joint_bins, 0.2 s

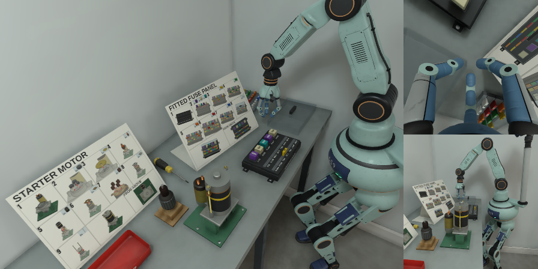R joints 47 12 123 21 40 -21, 263 -264 90, 6 8 -99, 74 -68 -1, 25, tips 0 -22 147, 17 10 147, -17 10 147. Torso joints 207. Base. Camera 651 717 774, -5 -80 -60, -99 14 -10

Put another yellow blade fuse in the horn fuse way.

146 147 100 127 143 111 45 128 128 128 128 128 128 128 128 128 128 128 128 128
